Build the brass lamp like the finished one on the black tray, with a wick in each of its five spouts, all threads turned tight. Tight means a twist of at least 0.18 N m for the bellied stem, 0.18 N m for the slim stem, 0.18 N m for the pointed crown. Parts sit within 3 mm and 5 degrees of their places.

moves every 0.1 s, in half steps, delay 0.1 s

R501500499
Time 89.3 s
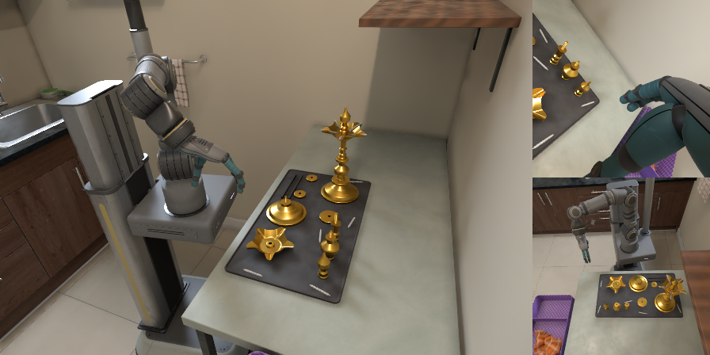C532 R471594391500600500598500479081t513490603i520589604m505590605e427558469

hold
Ri501500500
Rm501500500
Ri502500500m502500500
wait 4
R504502501i500499500
R516512509t500504501i500493501m500495500
R533528517500498500500i500493501
R553546528500496500500t500504501m500495500
R569562537500494500500t500504501i500499500m501500500
R587576548500488500500t500510502i500496501m500496501
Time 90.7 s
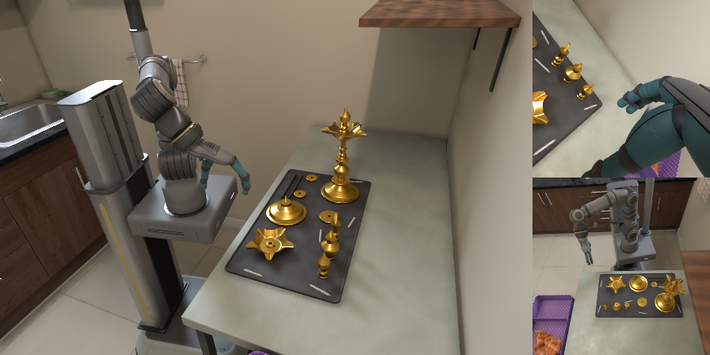C532 R476599394500600500598500480077t513494604i520582605m505585605e427558471

R601586556500484500500t500502500i500499500m500498500
R611588563500478500500t500507501i500496500m500496500
R615588567500476500500t500515501i500492501m500492500
R620582571500474500500t500498499i500502500m500499500
R623574574500474500500m500501500
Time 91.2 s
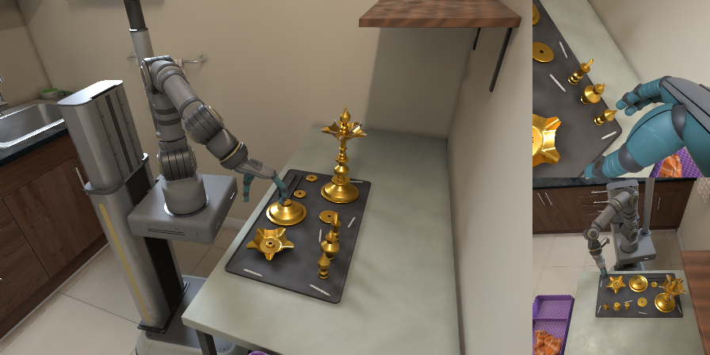C532 R495615405500600500600500491064t513503606i520577606m506580606e428558470

R623562582500476500500
R620554591501480499500
R615552597500484497500
R609556600
R601566600500494497500
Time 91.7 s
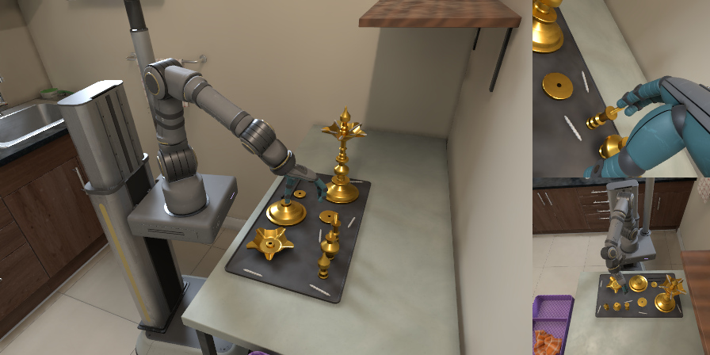C532 R520629423499600500600501508071t513497604i520581606m506581606e435559462

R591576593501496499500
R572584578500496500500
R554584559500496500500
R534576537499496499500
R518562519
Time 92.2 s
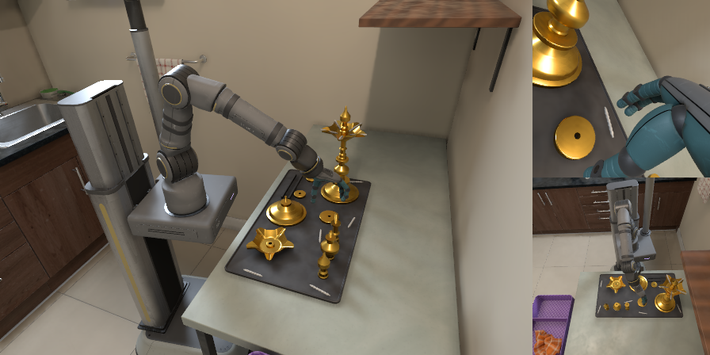C532 R539646442499600500599501512072t513497604i520581606m506581606e447563453

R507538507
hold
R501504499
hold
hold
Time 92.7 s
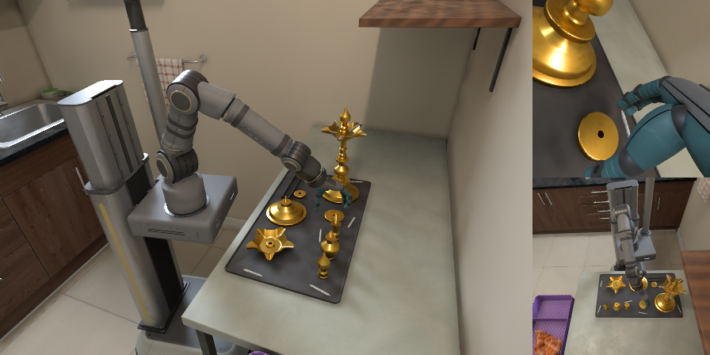C532 R540653444500600500599500513072t513497604i520581606m506581606e450565452

hold
hold
R501498499
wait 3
R504484498500490500500
R510470498500480500500
R527468501500464500500
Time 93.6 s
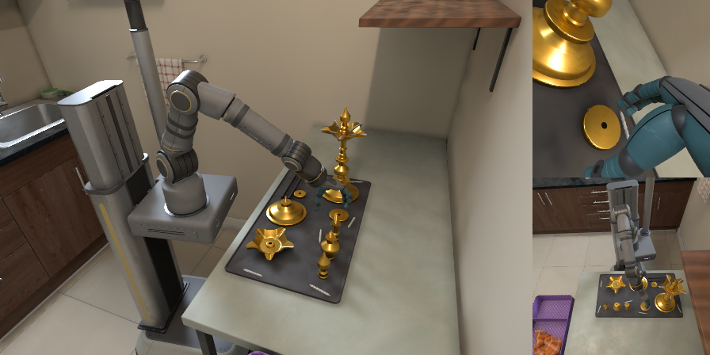C532 R541651443500600499599500517072t513497604i520581606m506581606e449565451

R540482504501452501500
R541510506501452501500
R531530505500460500500
R517530502501476499500
R507518501
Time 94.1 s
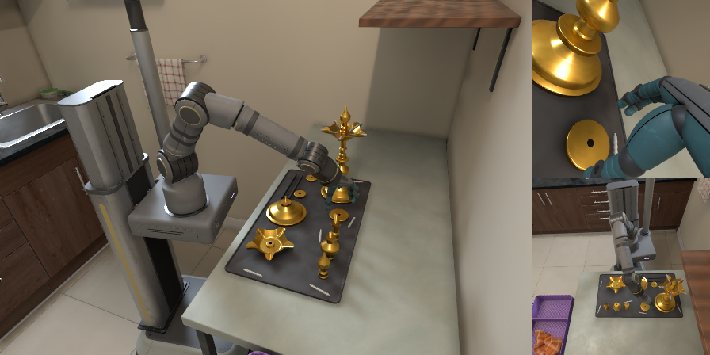C532 R547651444500600500590501544072t513497604i520581606m506581606e455570444

hold
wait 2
R500502500
R499506499
R499512499
R499514499
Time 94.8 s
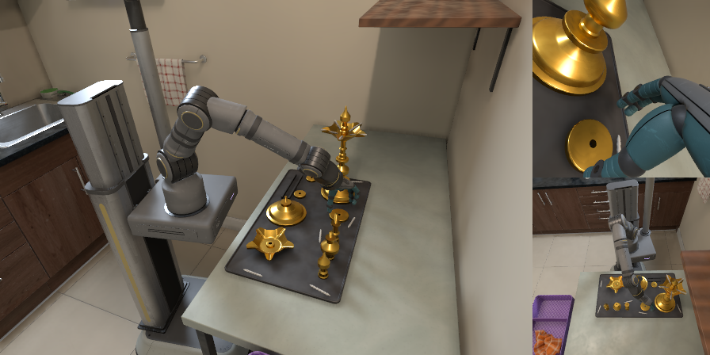C532 R548654445500600500589500546072t513497604i520581606m506581606e457572442

R497514500
R497514500
R497514500
R500514500
R500514500499500501500
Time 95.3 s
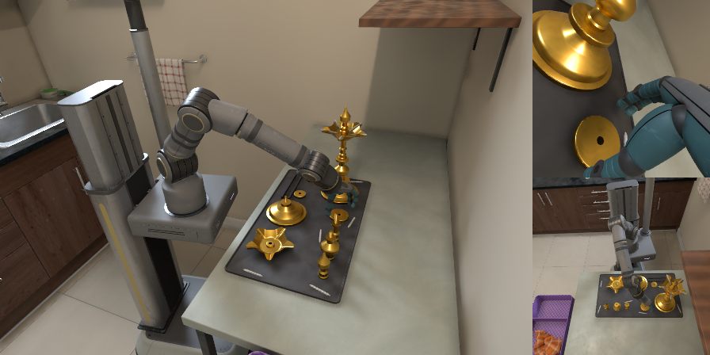C532 R547657445500600500589500546072t513497604i520581606m506581606e457573441

R497514500
R497514500
R499514499
R501512499
R501512499
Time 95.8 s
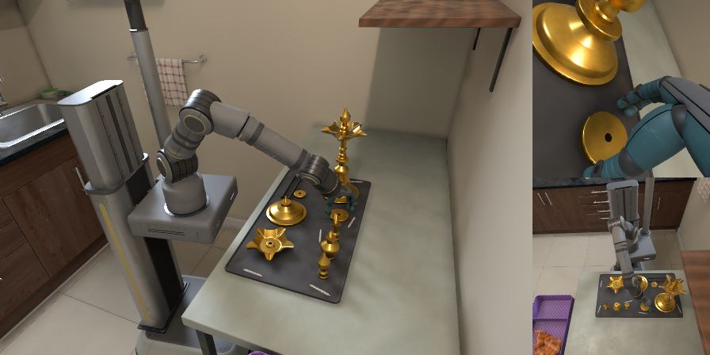C532 R547660445499600500589501546072t513497604i520581606m506581606e458574440

R500512500
R500514500
R500514500
R500498500m500501500
hold
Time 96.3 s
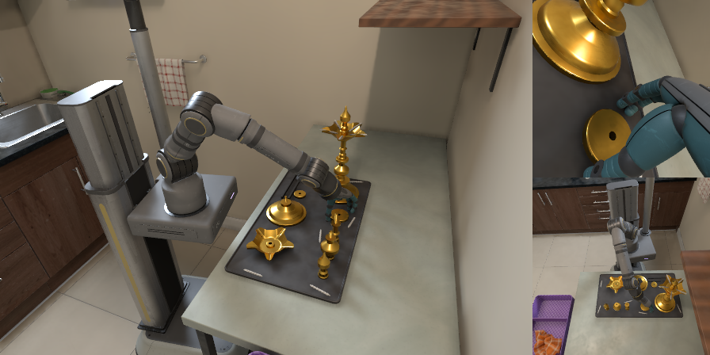C532 R547661445501600500589500546072t513497604i520581606m506581605e459575439

hold
hold
hold
hold
Rt500506500i500496500m500495500
hold
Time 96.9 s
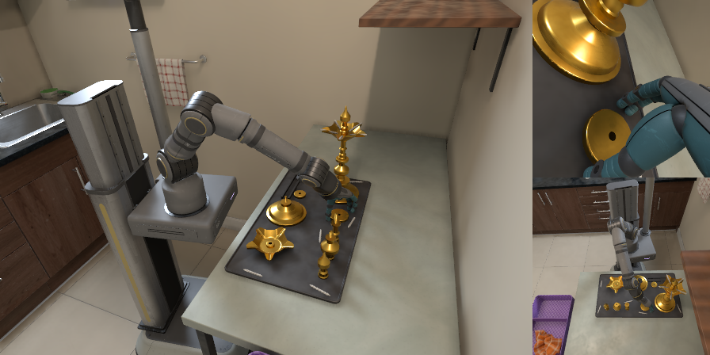C532 R547661445499600500589501546070t513498604i520581606m506581605e459575440

Rm500495500
Rt500505500i500497500m500495500
Rt500505500i500497500m500495500
Rt500505500i500497500m500495500
Rt500499500i500497500m500495500
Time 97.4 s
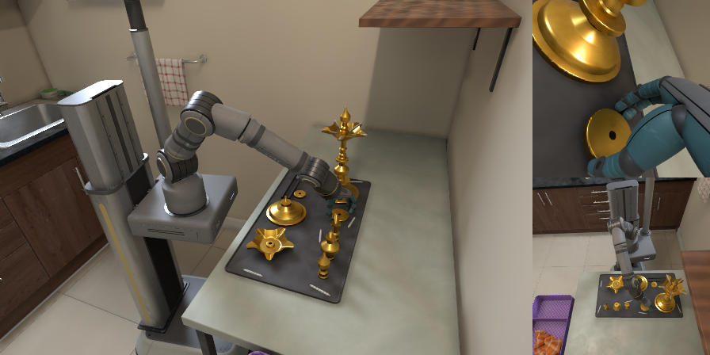C532 R547661445499600500589501546058t513504604i520575606m505574605e459575440

Rt500499500i500497500m500495500
Ri500497500m500501500
R499500499i500497500m500501500
Ri500497500
Ri500496500
hold
Rt500507501i500499500m500497500
